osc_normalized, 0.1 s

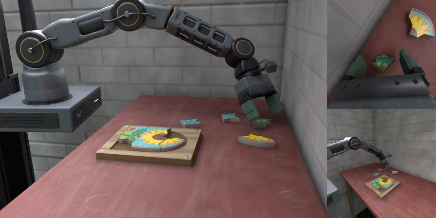R 742 -95 904, 35 -45 -82, -79 -61 0, 84. Camera 563 -967 1176, -12 95 -29, 99 11 -3

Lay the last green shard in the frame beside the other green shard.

[0.001, 0.001, -0.022, 0.000, 0.000, 0.000, -0.78]
